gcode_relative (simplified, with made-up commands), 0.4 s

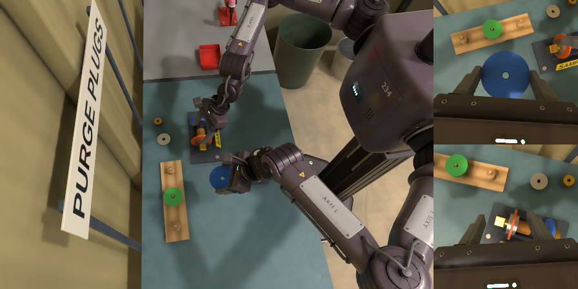R 580 -115 948, 50 15 -85, 30 -95 0, 70. L 534 86 995, 51 -21 -84, -38 -92 0, 81. Base. Camera 615 379 1819, -9 -44 -89, -99 16 1

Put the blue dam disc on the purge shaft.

T1 G91 G1 X70.6 Y-33.0 Z-53.6 A0.3 B-0.8 C-6.6 S70.2
T2 G91 G1 X-77.0 Y-39.1 Z3.4 A0.1 B0.0 C-6.0 S70.9
